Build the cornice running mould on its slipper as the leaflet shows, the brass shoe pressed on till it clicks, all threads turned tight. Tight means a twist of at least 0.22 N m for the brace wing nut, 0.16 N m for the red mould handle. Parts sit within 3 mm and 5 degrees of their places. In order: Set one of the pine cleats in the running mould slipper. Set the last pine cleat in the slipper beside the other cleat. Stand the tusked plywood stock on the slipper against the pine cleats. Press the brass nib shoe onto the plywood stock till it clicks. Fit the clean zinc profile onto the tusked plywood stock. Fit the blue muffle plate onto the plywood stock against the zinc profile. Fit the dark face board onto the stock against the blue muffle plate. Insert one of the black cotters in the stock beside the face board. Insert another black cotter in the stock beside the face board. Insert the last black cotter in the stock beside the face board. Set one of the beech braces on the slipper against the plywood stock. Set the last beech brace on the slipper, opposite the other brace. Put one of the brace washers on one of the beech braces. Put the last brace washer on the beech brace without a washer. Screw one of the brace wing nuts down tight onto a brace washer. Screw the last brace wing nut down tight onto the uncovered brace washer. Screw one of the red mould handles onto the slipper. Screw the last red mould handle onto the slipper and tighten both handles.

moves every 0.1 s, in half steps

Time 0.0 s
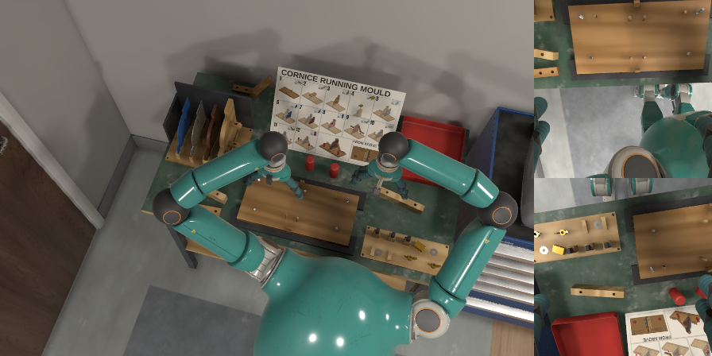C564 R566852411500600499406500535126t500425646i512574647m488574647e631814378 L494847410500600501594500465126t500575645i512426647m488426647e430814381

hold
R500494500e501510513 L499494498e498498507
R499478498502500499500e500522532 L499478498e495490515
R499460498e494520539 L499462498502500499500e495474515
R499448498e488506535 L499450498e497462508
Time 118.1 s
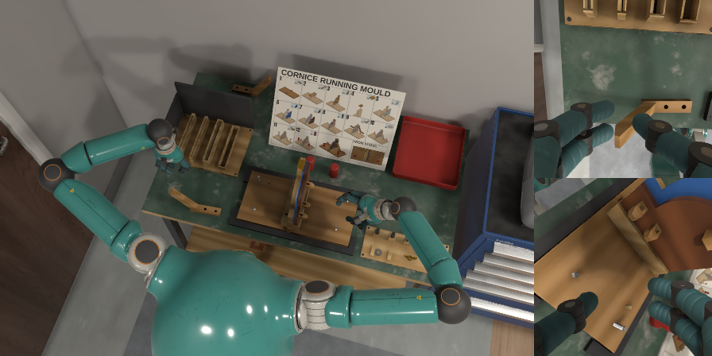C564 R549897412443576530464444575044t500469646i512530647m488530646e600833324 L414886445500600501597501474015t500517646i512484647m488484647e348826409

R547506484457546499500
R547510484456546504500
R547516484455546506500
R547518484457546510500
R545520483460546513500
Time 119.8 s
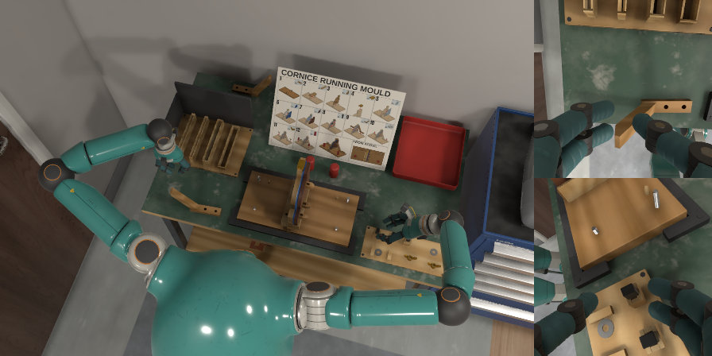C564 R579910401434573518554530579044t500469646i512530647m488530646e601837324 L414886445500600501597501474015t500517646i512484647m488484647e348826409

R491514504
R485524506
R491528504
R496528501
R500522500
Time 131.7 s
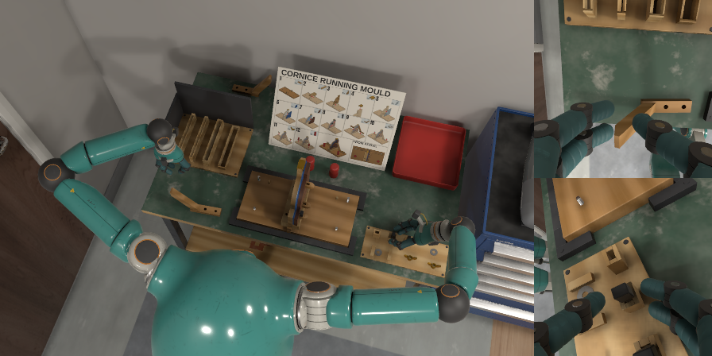C564 R589918399434573518553529580033t500476646i512522646m488530647e602841326 L414886445500600501597501474015t500517646i512484647m488484647e348826409

Rt500507499i500495499
Rt500506499i500495499
Rt500506499i500495499
Rt500506499i500495499
Rt500506499i500495499
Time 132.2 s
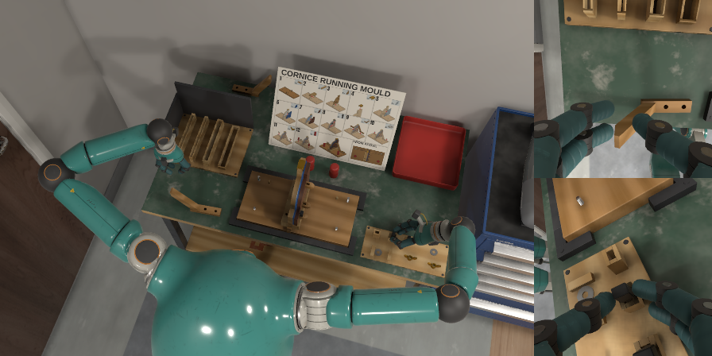C564 R589918399434573518553529580020t500486644i512515644m488530647e602841326 L414886445500600501597501474015t500517646i512484647m488484647e348826409

Rt500506499i500495499
Rt500506499i500496499
Ri500496499
R500494500t500505500
R501484502
R501472502t500506499
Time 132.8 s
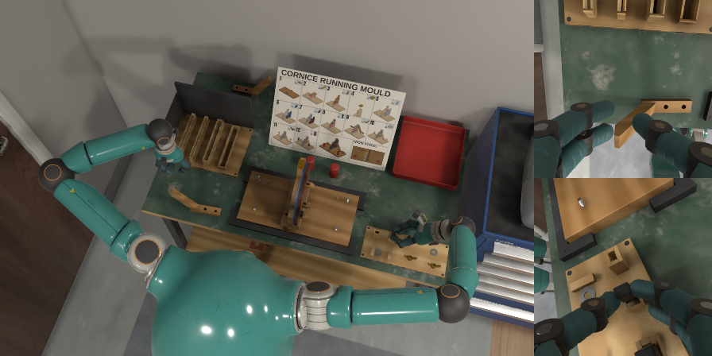C564 R589917399434573518553529580016t500489645i512514645m488530647e602840326 L414886445500600501597501474015t500517646i512484647m488484647e348826409

R500464500i500495499
R500470500
R500482500
R500492500
hold
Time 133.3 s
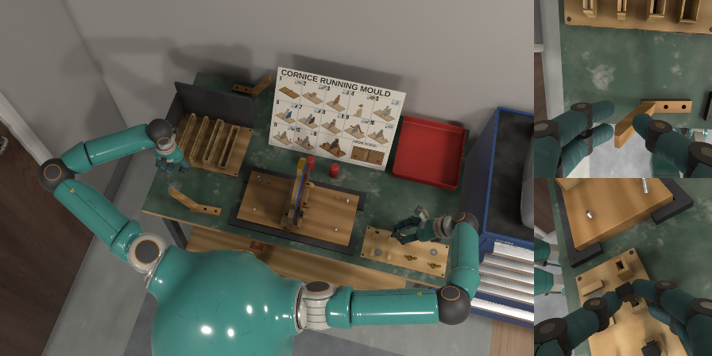C564 R589911399434573518553529580015t500491645i512516645m488530647e601837325 L414886445500600501597501474015t500517646i512484647m488484647e348826409

hold
hold
R490484502
R475468507
R448462516500498500500
R425466522
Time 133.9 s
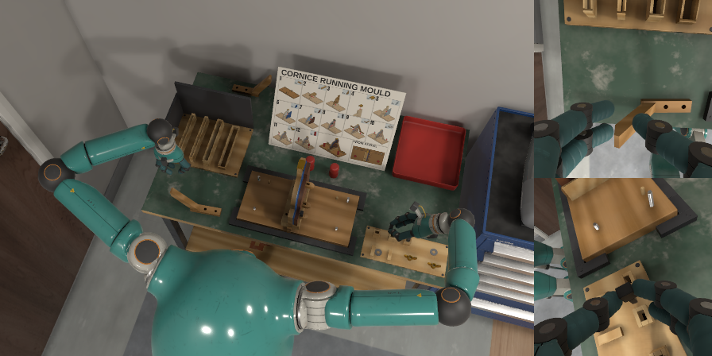C564 R583905400434573517553529580015t500491645i512516645m488530647e601835323 L414886445500600501597501474015t500517646i512484647m488484647e348826409

R416464526501498502500
R414464527503498501500
R414468527503498501500
R414470527
R412476527501498502500
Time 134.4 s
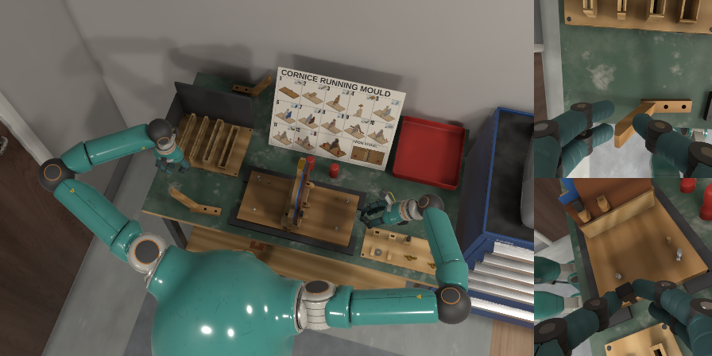C564 R560896408433572517551528581015t500491645i512516645m488530647e600834325 L414886445500600501597501474015t500517646i512484647m488484647e348826409

R410482528
R410490528501498502500e504518539
R409494526501498502500e503518546
R409500526503498501500e500520551
R413504525
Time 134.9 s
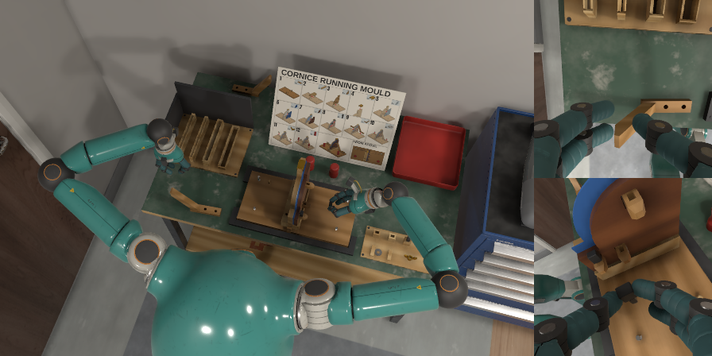C564 R535893415432572516549528582015t500491645i512516645m488530647e601839336 L414886445500600501597501474015t500517646i512484647m488484647e348825409

R425506522501498502500
R442504516
R457506510
R469504508
R482502505
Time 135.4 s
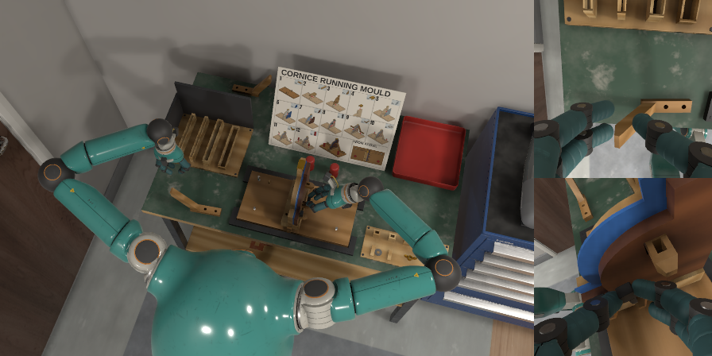C564 R520894419432571515548528583015t500491645i512516645m488530647e600844347 L414886445500600501597501474015t500517646i512484647m488484647e348825409

hold
hold
hold
hold
R496502501502504499500
R491504505502506499500
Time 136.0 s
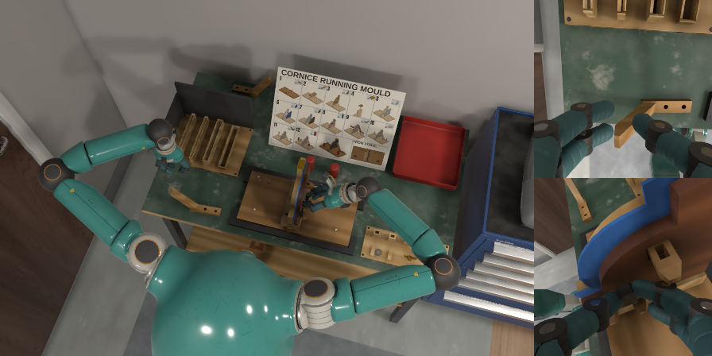C564 R519895419432571516549528583015t500491645i512516645m488530647e600844347 L414886445500600501597501474015t500517646i512484647m488484647e348825409

R491504505502504499500
R494504502502502499500
R496504501
R498506501
R500510500
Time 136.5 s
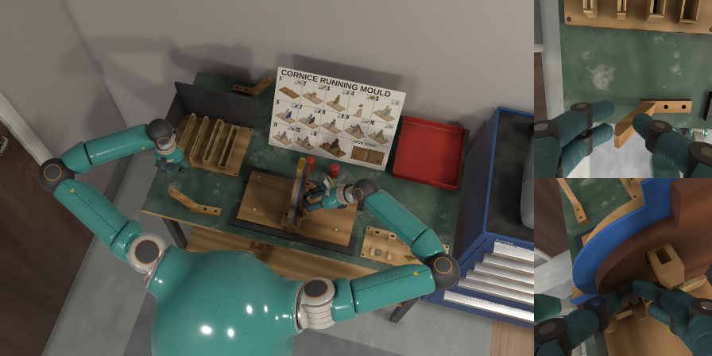C564 R518896420433571519551527582015t500491645i512516645m488530647e600845348 L414886445500600501597501474015t500517646i512484647m488484647e348825409

R500514500
R500520500
R500524500
R500524500
R500518500
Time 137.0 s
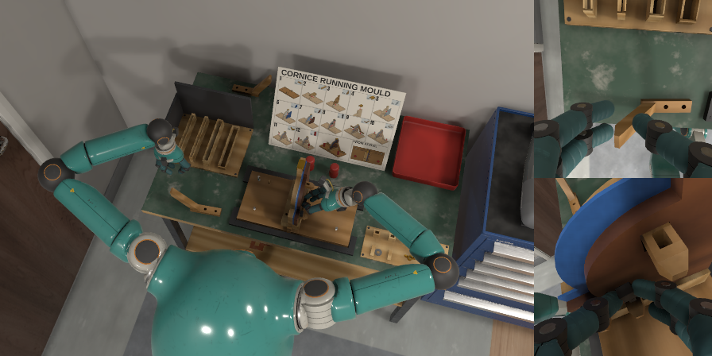C564 R518901420432571519551527582015t500491645i512516645m488530647e600847349 L414886445500600501597501474015t500517646i512484647m488484647e348825409

R500510500
hold
hold
R500500500
Rt500497499i500504500
Ri500503499
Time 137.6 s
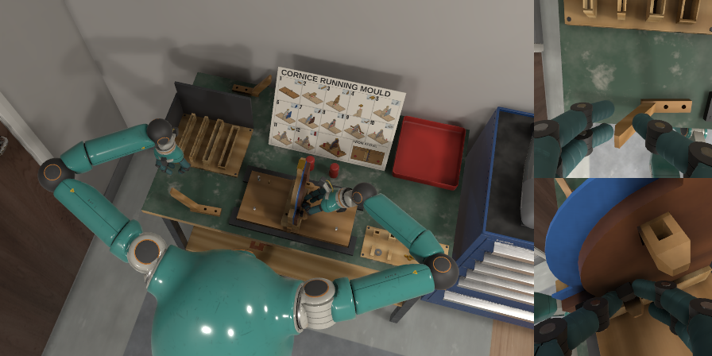C564 R518903420432571519551527582016t500490645i512516646m488530647e600848349 L414886445500600501597501474015t500517646i512484647m488484647e348825409

Rt500497499
Rt500497499i500503500
Rt500495501i500501501
Rt500495501
Rt500495502
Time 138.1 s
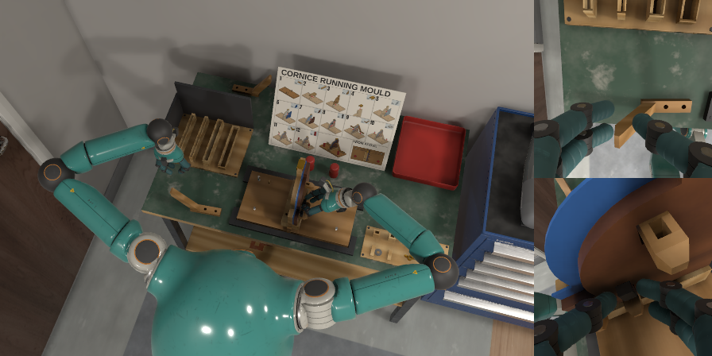C564 R518903420433571519551527582023t500485644i512520646m488530647e600848349 L414886445500600501597501474015t500517646i512484647m488484647e348825409

Rt500494502
Rt500493502
Rt500494501
Rt500497500
Rt500500499
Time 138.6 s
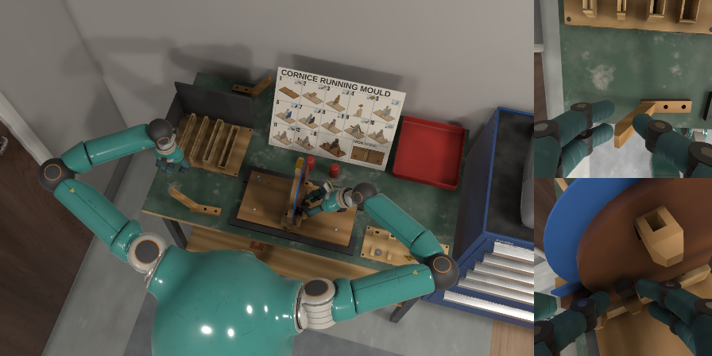C564 R518903420433571519551527582028t500480646i512519646m488530647e600848349 L414886445500600501597501474015t500517646i512484647m488484647e348825409

Rt500503499
R500500500t500492500i500507501m500496500
R514496497t500486500i500511501m500499500
R529490493t500483500
R546486487t500487500
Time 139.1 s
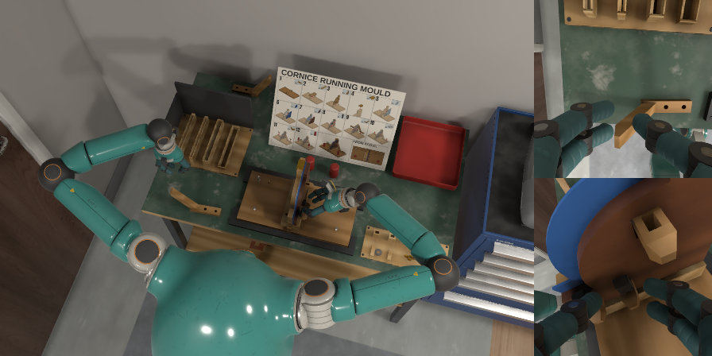C564 R521902419432571519551527582041t500470645i512528647m488529647e601847346 L414886445500600501597501474015t500517646i512484647m488484647e348825409

R559484481t500495500m500501500
R577484477499502496500t500502500
R589488474498502494500t500504500
R592492473497500493500t500504500
R594494470497500493500
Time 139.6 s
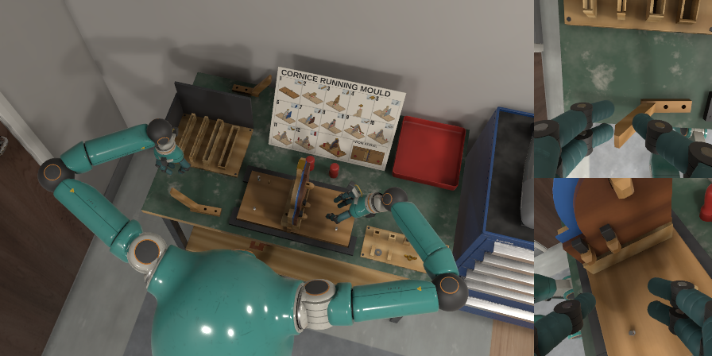C564 R542898413435574519553526581045t500468645i512530647m488529647e602839332 L414886445500600501597501474015t500517646i512484647m488484647e347825409

R595498470495502493500
R596502472495502493500
R594506472497502493500
R594510470497500493500
R592516471495500493500
